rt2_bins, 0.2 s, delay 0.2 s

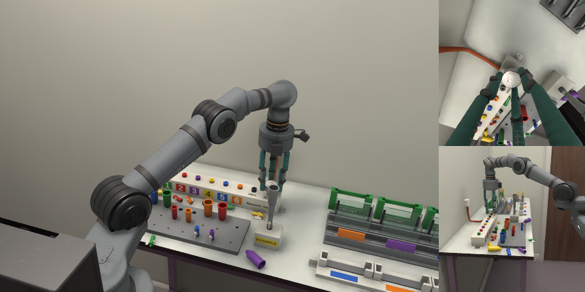R 644 -232 912, 0 0 -100, -29 -96 0, 44. Base. Camera -390 -394 1641, 82 27 -50, 32 -95 2

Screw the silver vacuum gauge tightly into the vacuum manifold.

0 128 128 128 128 129 94 189 128 128 128
